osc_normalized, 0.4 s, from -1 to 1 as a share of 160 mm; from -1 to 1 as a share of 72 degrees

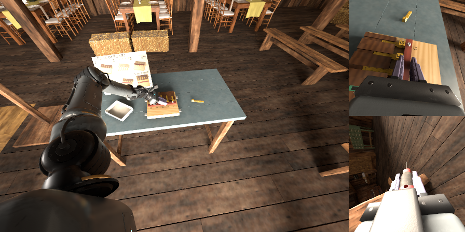R 115 -715 164, 12 -75 -65, -35 58 -74, 32. L 413 698 53, 75 -24 -61, -30 -96 0, 20. Head 64 53. Camera 192 67 750, 26 55 -80, 90 -43 0

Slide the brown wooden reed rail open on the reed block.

[0.000, 0.000, 0.000, 0.000, 0.000, 0.000, 0.99, 0.001, -0.001, 0.052, 0.000, 0.000, 0.000, 0.99, 0.000, 0.000]
